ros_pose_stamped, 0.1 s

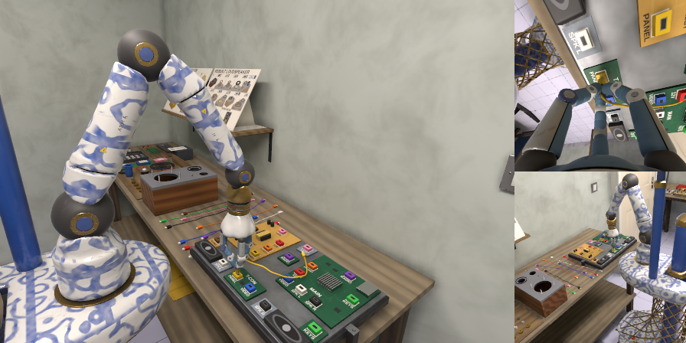R 379 -80 98, -5 -3 -100, 65 -76 -1, 1, tips 0 -6 147, 7 7 146, -8 5 147. Base. Camera 17 -637 588, 57 75 -33, 80 -60 2
pose: {position: {x: 0.3791, y: -0.0804, z: 0.0981}, orientation: {x: 0.937, y: 0.349, z: -0.028, w: 0.003}}
gripper: {position: 0.0008}
thumb: {thumb_x: 0.0000, thumb_y: -0.0057, thumb_z: 0.1470}
index: {index_x: 0.0068, index_y: 0.0073, index_z: 0.1461}
middle: {middle_x: -0.0080, middle_y: 0.0053, middle_z: 0.1469}
base: {forward: 0.0000, left: 0.0000, turn_left: 0.000}

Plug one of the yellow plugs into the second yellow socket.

pose: {position: {x: 0.3805, y: -0.0809, z: 0.0939}, orientation: {x: 0.936, y: 0.350, z: -0.028, w: 0.005}}
gripper: {position: 0.0000}
thumb: {thumb_x: 0.0000, thumb_y: -0.0027, thumb_z: 0.1435}
index: {index_x: 0.0041, index_y: 0.0032, index_z: 0.1453}
middle: {middle_x: 0.0025, middle_y: -0.0062, middle_z: 0.1378}
base: {forward: 0.0000, left: -0.0001, turn_left: 0.000}
